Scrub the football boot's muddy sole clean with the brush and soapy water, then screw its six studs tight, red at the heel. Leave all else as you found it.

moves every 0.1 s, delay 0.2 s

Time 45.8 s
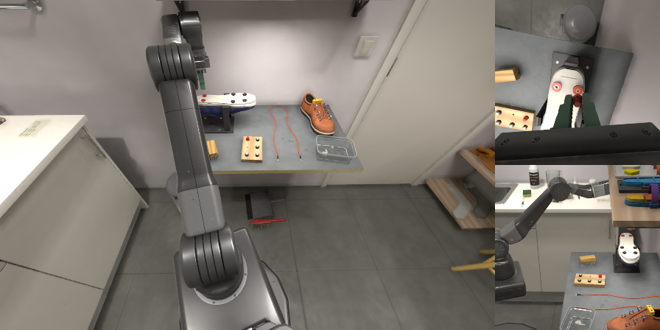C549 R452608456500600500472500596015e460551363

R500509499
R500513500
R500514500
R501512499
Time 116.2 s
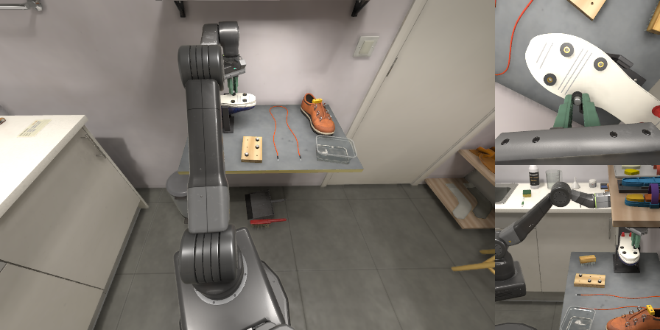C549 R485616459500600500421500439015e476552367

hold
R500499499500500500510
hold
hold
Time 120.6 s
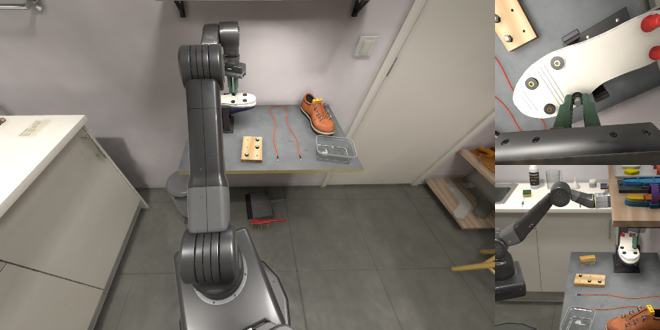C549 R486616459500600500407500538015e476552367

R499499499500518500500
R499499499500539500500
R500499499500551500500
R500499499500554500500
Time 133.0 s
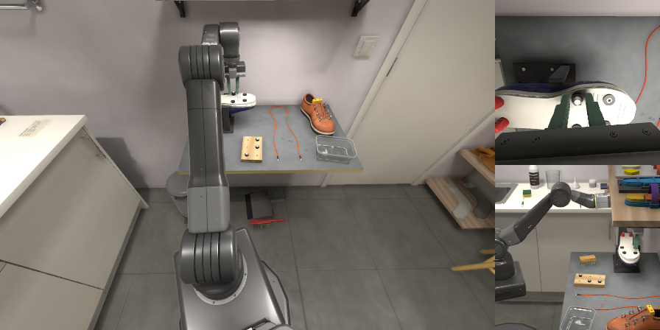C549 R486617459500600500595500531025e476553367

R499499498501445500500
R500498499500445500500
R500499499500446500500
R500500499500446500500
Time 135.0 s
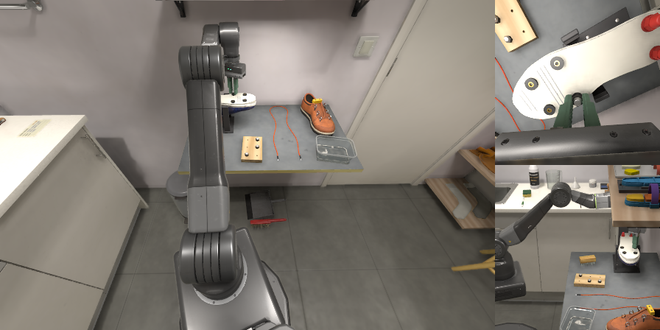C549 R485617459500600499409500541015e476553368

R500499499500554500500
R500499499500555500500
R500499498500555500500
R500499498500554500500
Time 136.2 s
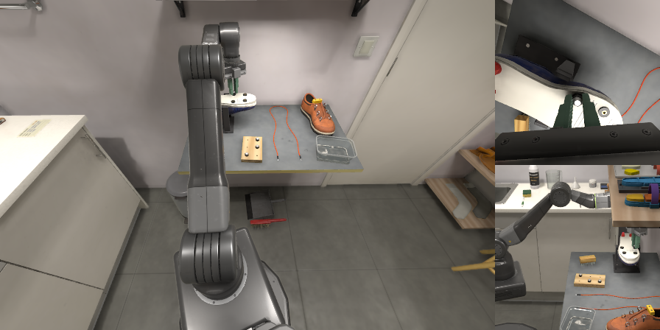C549 R486617459500600501594500535015e476552367

R499499498500555500500
R499499498500554500500
R499499498500554500500
R499499498500554500500
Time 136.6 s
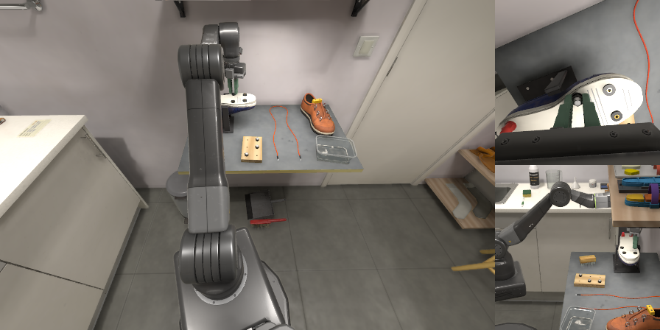C549 R486617459500600501590500456015e476552367

R499499498500554501500
R499499499500543501500
R498499499500530500500
R498499499500522500500
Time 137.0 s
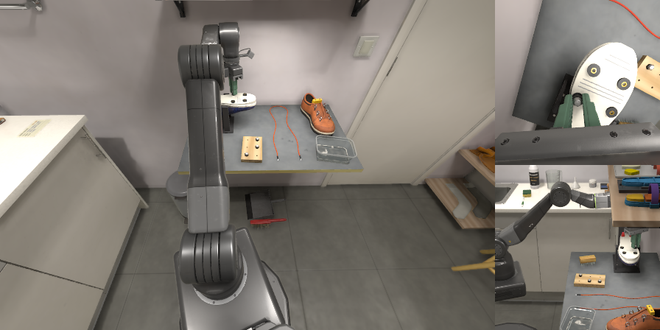C549 R486617459500600500533500405015e476552367

R498499498500520500500
R499499498500521500500
R499499498500500500500
hold
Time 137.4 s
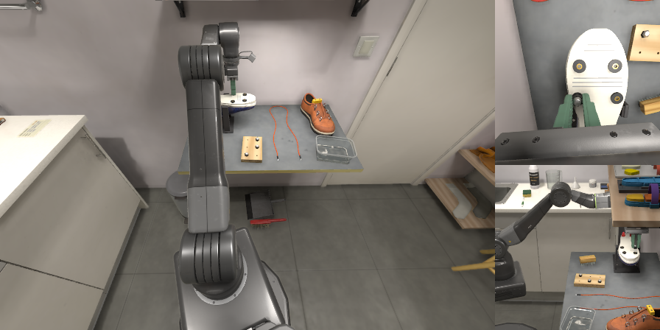C549 R485617459500600500501500400015e475552367

hold
hold
hold
R500499498500500500516
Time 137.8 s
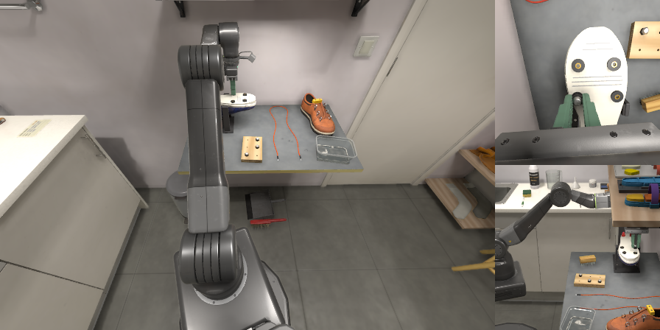C549 R485617459500600500504500400015e475552367

hold
hold
hold
hold
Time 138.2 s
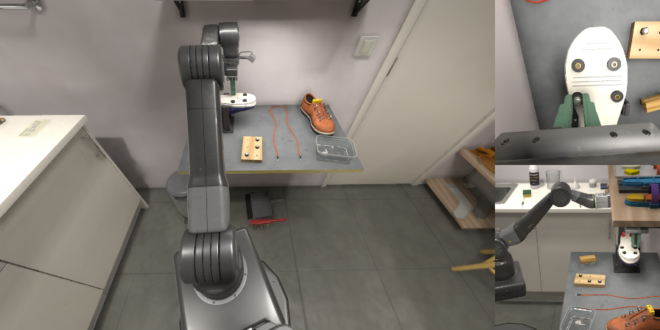C549 R486617459500600500504500400021e476552367

R500495499
R499488499500499500500
R500482496500495500500
R501480490500489500500
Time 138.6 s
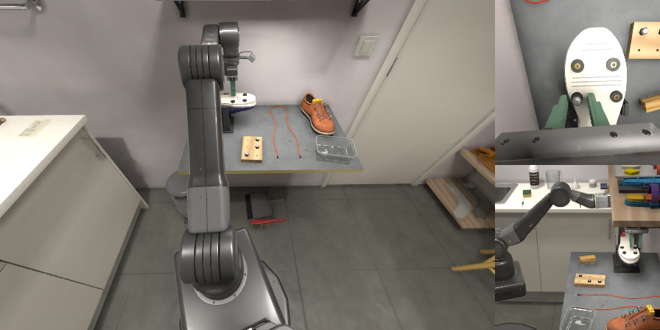C549 R486616459500600500505500400031e476552367

R504484480500485500500
R506490470500483500500
R508496464500482500500
R508498462500482500500
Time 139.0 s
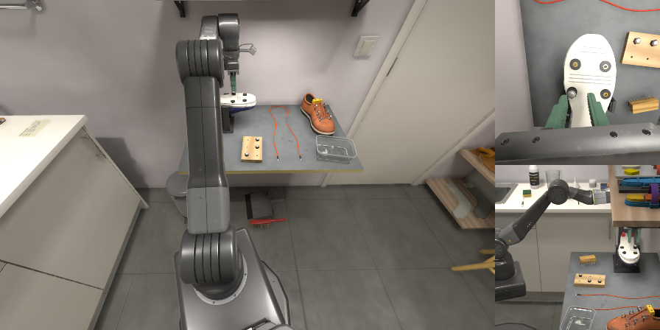C549 R487609454500600500521500402031e477544360

R508499462500482500500
R508499462500482500500
R508499463500482500500
R508499463500482500500
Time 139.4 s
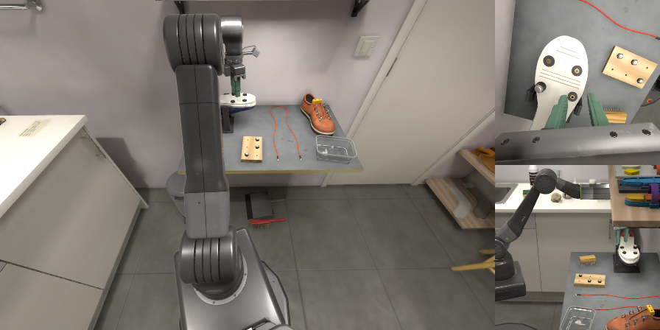C549 R491609438500600500547500412031e479531346

R508500463500482500500
R507502465500483500500
R507504467500483500500
R507505468499482500500
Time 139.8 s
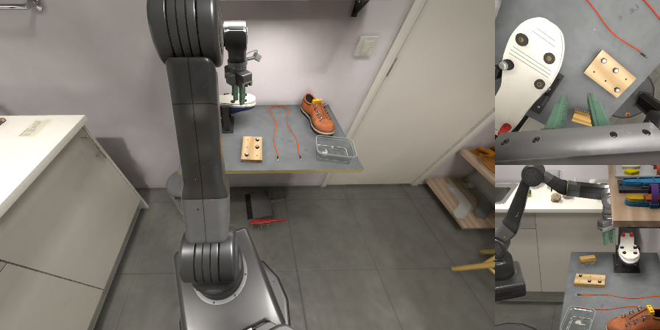C549 R494609423500600501569501428031e480523333

R506506469499482499500
R506508471500482499500
R506510473500482500500
R505512475500482500500
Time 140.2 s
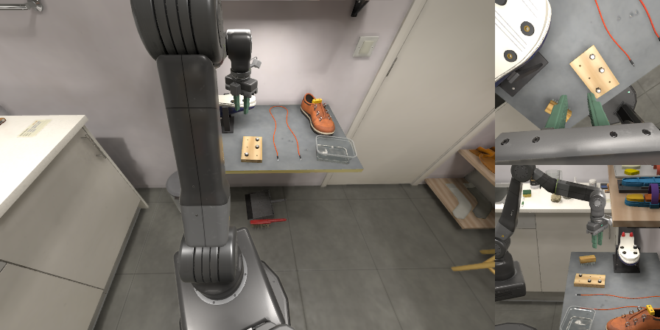C549 R497612410500600500586500448031e481519324

R504515478500482500500
R504517479500482500500
R504519482500483500500
R503521484500483500500
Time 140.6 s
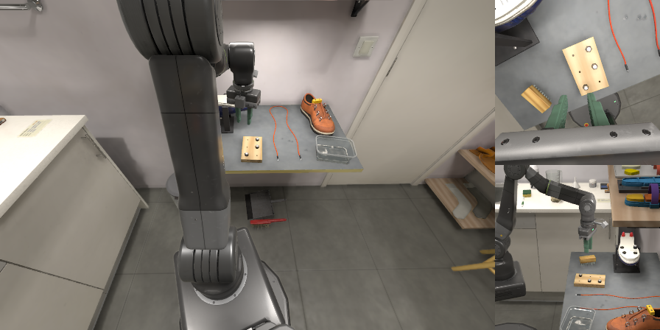C549 R499618400500600501596500473031e482517318

R503524487499482500500
R502527489500482500500
R501529492500483500500
R501531494500483500500
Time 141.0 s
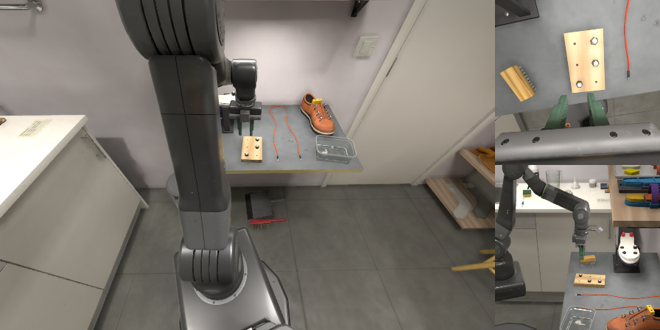C549 R501628394500600500600500500031e483517320

R501527497500485500500
R500520498500490500500
R499511499500494499500
hold
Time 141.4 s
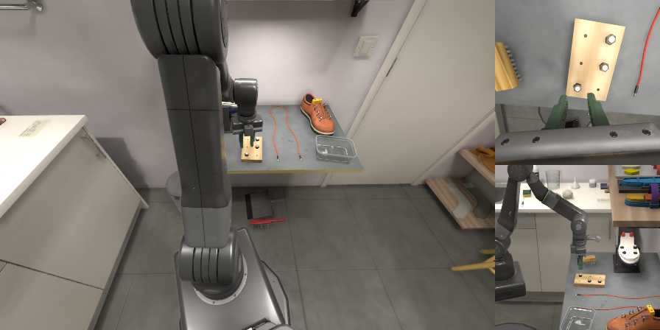C549 R501640392499600500597501523031e483520326

hold
hold
R500500499
R500505499500501500500
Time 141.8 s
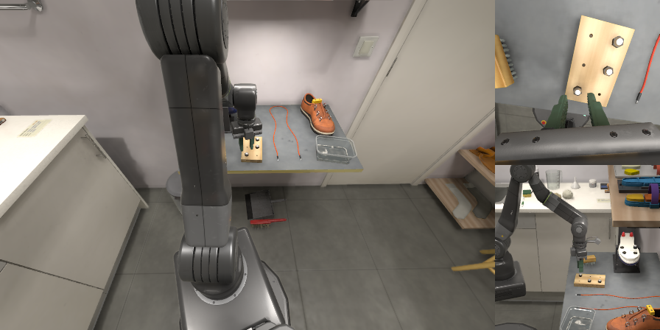C549 R501642392500600500596500526031e483520327

R500511499500502500500
R500514499
R500514499501501500500
R500513499
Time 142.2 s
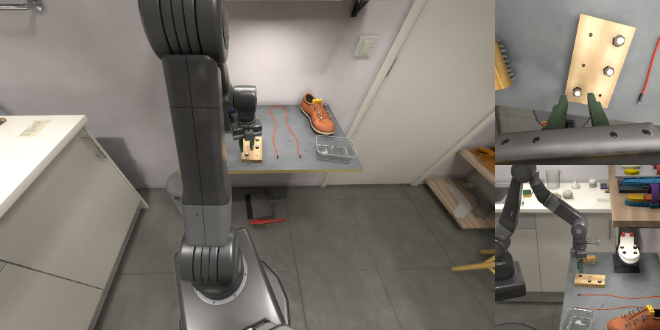C549 R501645392500600500597500525031e483521330

R500511499
R499506499
hold
hold
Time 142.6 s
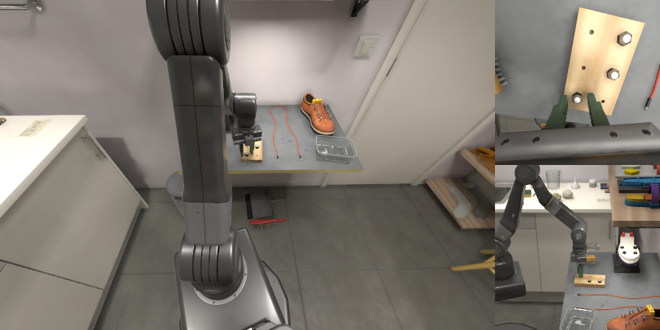C549 R501651392500600500597500524031e483523333

R500499499500500500469
hold
hold
hold
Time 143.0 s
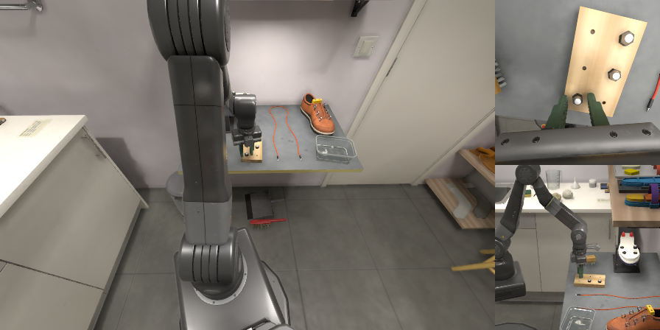C549 R501651392500600500597500524031e483523333

hold
hold
hold
hold
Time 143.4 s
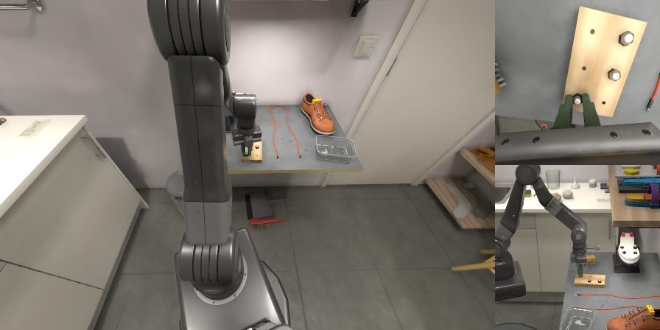C549 R501651392500600500597500524015e483523333

R500492499
R500484500500499500500
R500476500500495500500
R499470500500489500500
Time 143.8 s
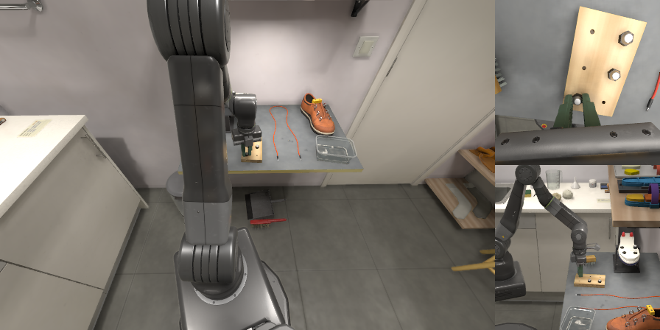C549 R501649392500600500597500524015e483522330

R499467501500485500500
R498467503500483500500
R498468505500482500500
R497470508500481500500
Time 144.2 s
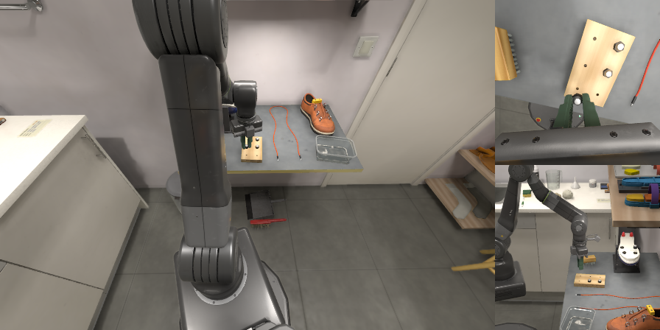C549 R501636393500600500591500541015e483518322

R496473510500481500500
R496475512500481500500
R496477514500482500500
R495479516500482500500
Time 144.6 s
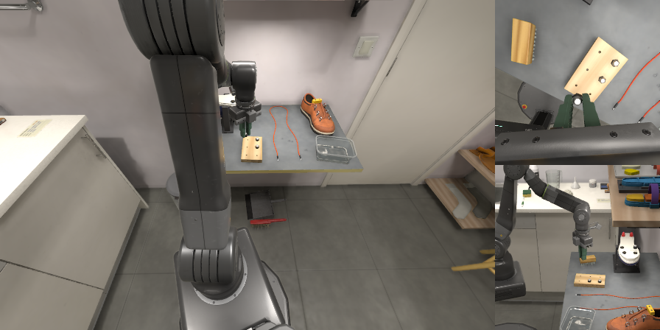C549 R500624397500600500576500564015e482517319

R494482518500481500500
R493484520500481500500
R492486522500482500500
R492487523500482500500
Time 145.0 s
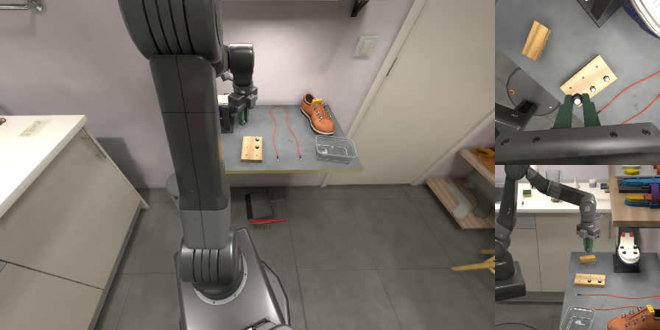C549 R498615404500600500556500583015e481518322

R492489525500481500500
R492491527500481500500
R491493530500482500500
R490494531501482500500
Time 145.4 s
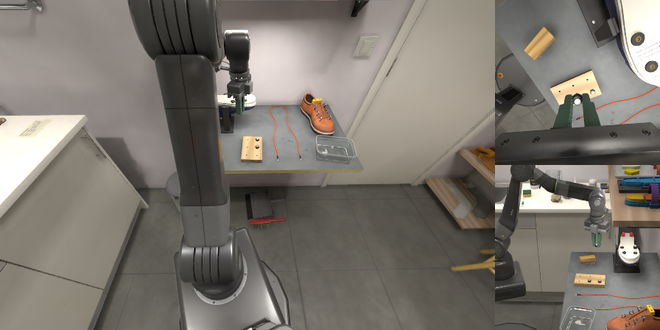C549 R494610415500600499530501595015e480522330

R490496532501481500500
R489498533500481500500
R489499534500482500500
R489499533501483500500
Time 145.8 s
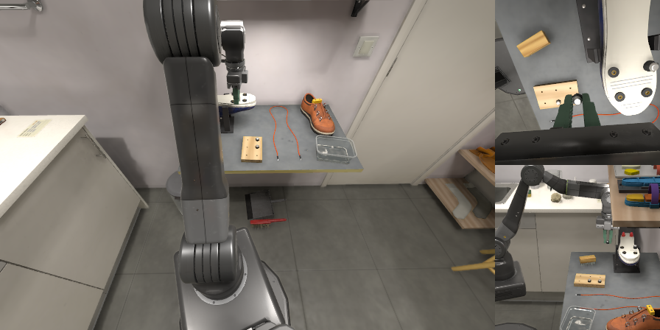C549 R490608429500600499503501600015e478528342

R492499525501487501500
R495499516500491500500
R498498508
R499499502501499500500
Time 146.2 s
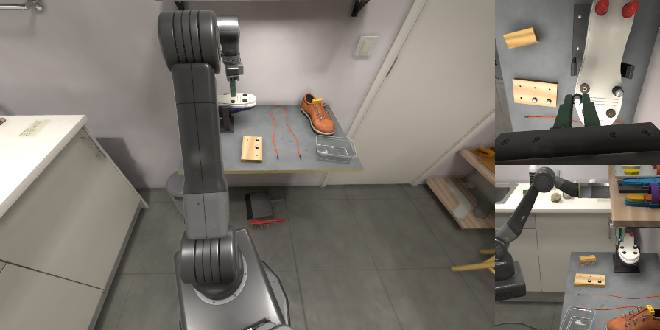C549 R486608442500600499481501598015e477536351

hold
hold
R499504498
R499509498
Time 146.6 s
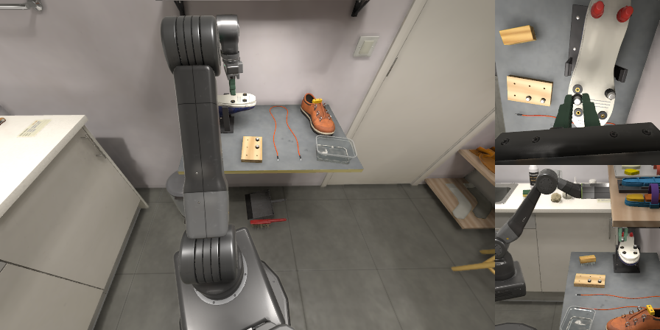C549 R486608443500600500478500598015e476536352

R500513499
R500514499
R500511499
R499506499
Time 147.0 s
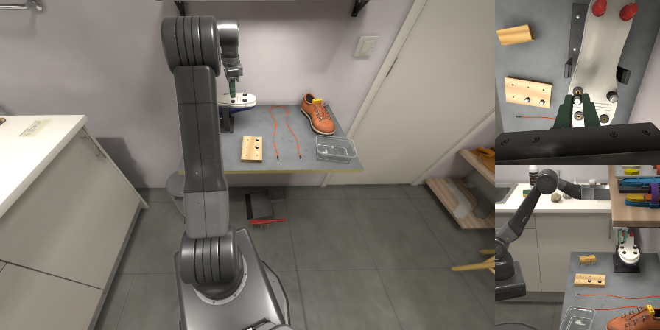C549 R486613443500600500478500598015e476537353

R499504498
R500503498500503500500
R500502498500521500500
R499500498500540500500
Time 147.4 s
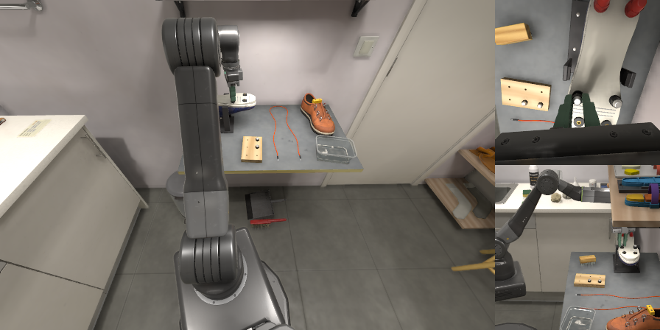C549 R486616443500600500479500598015e476537353

R499500499500550500500
R499500499500552500500
R499500499500551501500
R500500499500551501500
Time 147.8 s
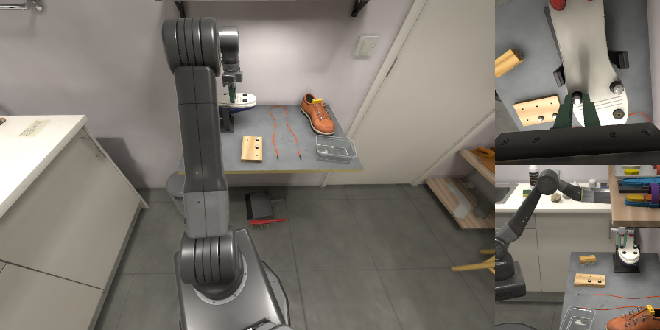C549 R486616443500600500536500593015e476537353

R500500499500552500500
R500500499500552500500
R500500499500552500500
R500500499500552500500
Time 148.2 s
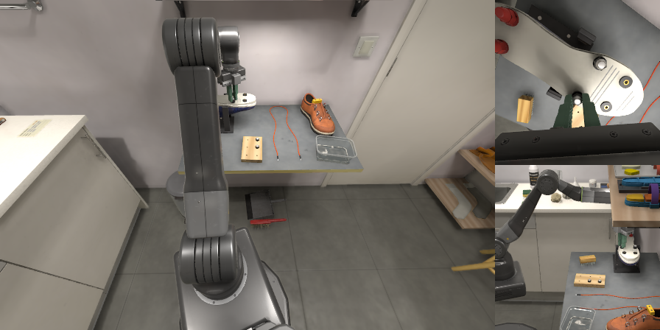C549 R486616443500600500591500542015e476537353

R500500499500551500500
R500500499500551500500
R500500499500552500500
R501500499500552500500
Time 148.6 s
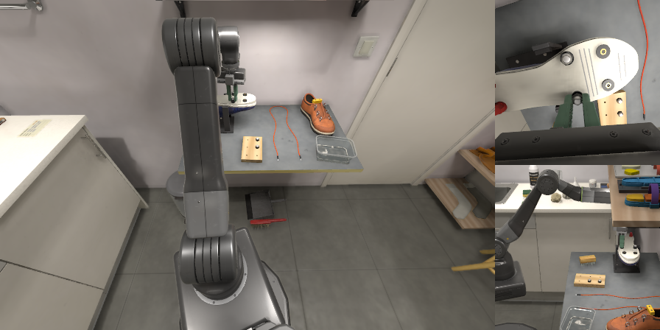C549 R486616443500600500595500468015e476537353

R501500499500552500500
R501500499500552500500
R501500499500551500500
R501500499500551500500
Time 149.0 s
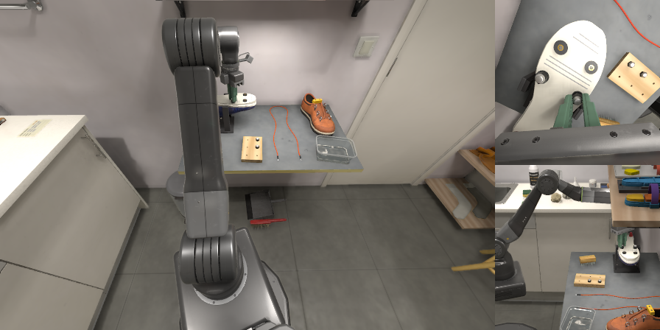C549 R486616443500600500545500411015e476537353

R501500499500552500500
R500500499500552500500
R500500499500552500500
R500500498500548500500
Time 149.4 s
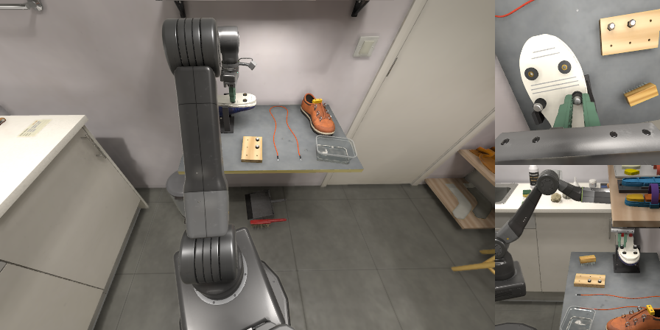C549 R486616443500600500471500404015e476537353

R500500498500530500500
R500500498500511500500
hold
hold
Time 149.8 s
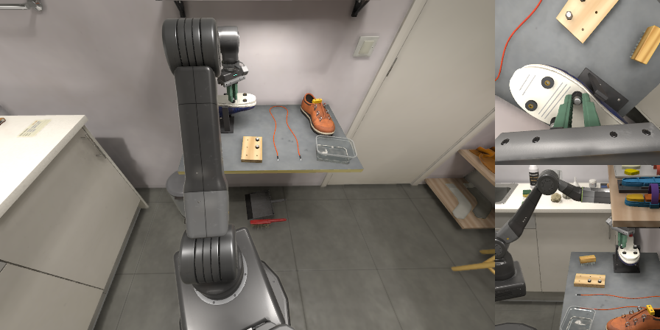C549 R486616443500600500425500434015e476537353

R500500498500500500510
hold
hold
R500499499
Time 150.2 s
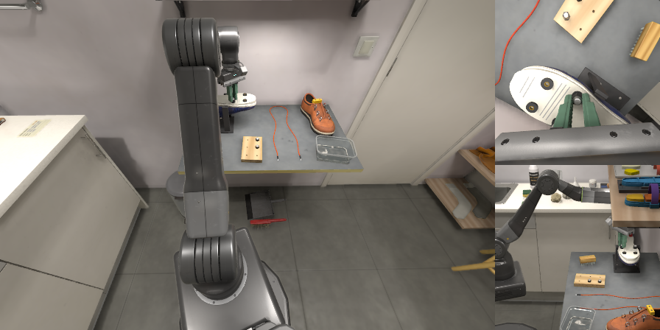C549 R486616443500600500424500435016e476537353

R500498499500496500500
R500499499500477500500
R500499499500457500500
R499499499500448500500
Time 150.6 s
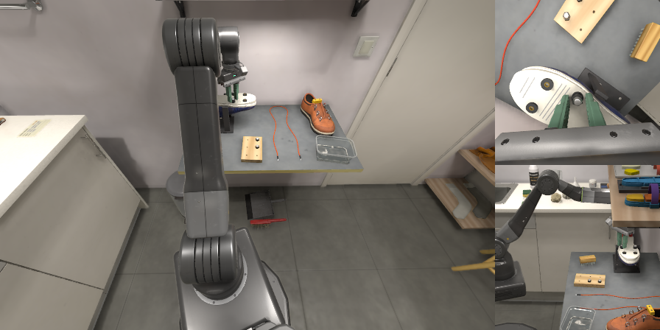C549 R486616443500600500428500430025e476537353

R499499499500446500500
R500499499500445500500
R500499499501446500500
R500499498501446500500
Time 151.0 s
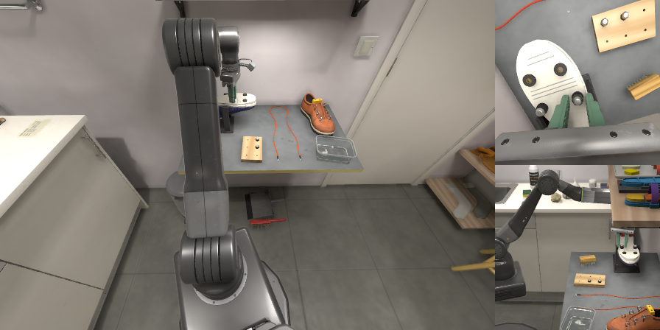C549 R486616443500600500497500400025e476537353

R499499498500446500500
R499499499500446500500
R500499499500446500500
R500499499500446500500
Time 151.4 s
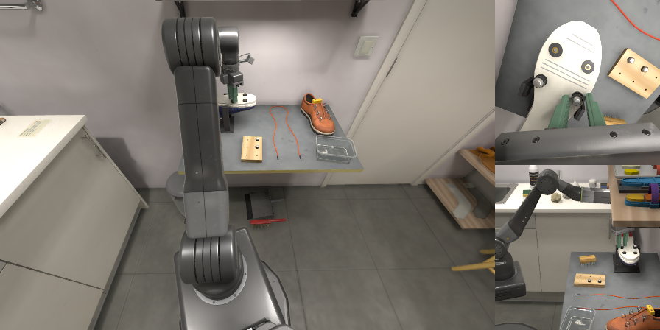C549 R486616443500600500570500428025e476537353

R500499499500446500500
R500499499500445500500
R500499498500445500500
R499499498500446500500
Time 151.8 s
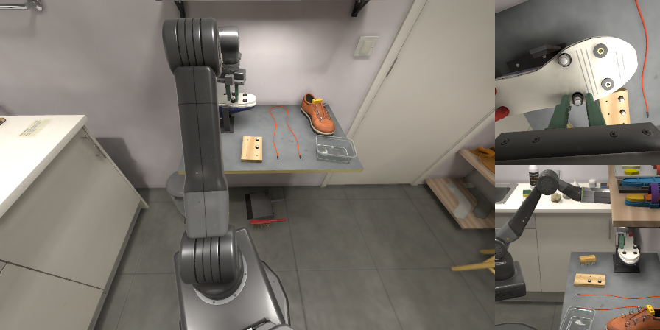C549 R486616443499600500600501501025e476537353

R499499499500446500500
R500499499501446500500
R500500499501446500500
R500499499500446500500
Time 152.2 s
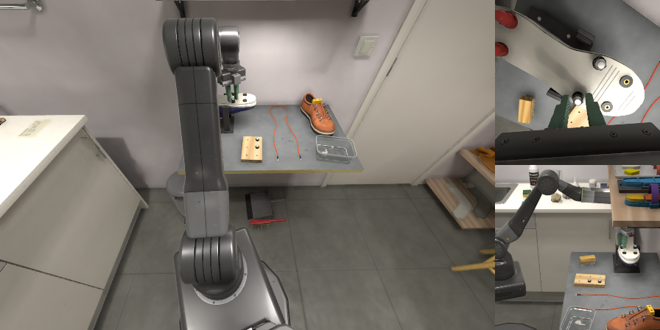C549 R486616443499600500568501573025e476537353

R499499499500446499500
R500499499500446500500
R500499498500446500500
R500499498500446500500
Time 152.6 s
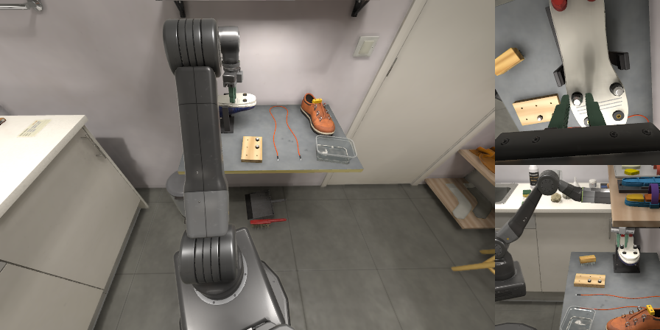C549 R486616443500600500495500600025e476537353

R499499499501445500500
R499499499501445500500
R500499499500450500500
R500499499500468500500
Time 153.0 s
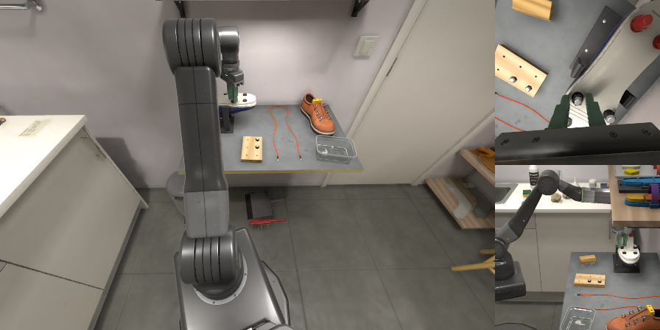C549 R486616443500600500424500565025e476537353

hold
hold
R499499498500500500475
hold
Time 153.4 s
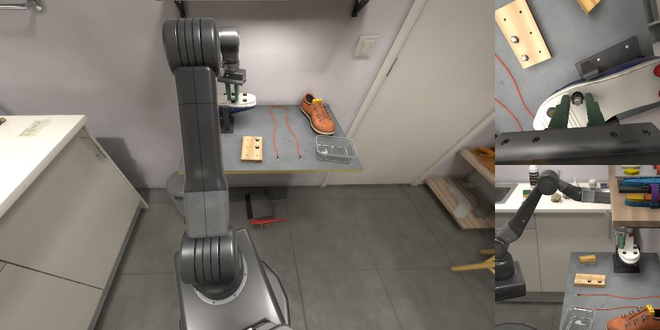C549 R486616443500600500405500532025e476537353

R500499499
hold
R500499499500504500500
R500499499500523500500
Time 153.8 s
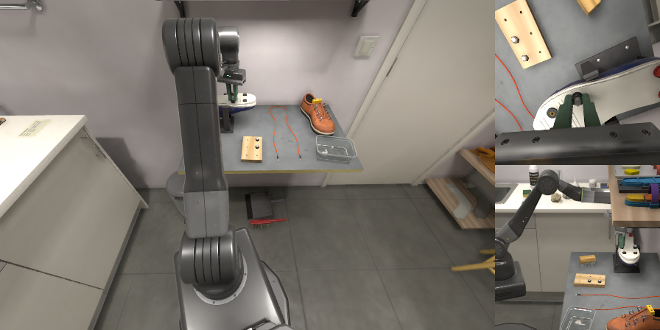C549 R486616443500600500405500532015e476537353

R500499499500543500500
R500499499500552500500
R500499499500554500500
R500499499500554500500
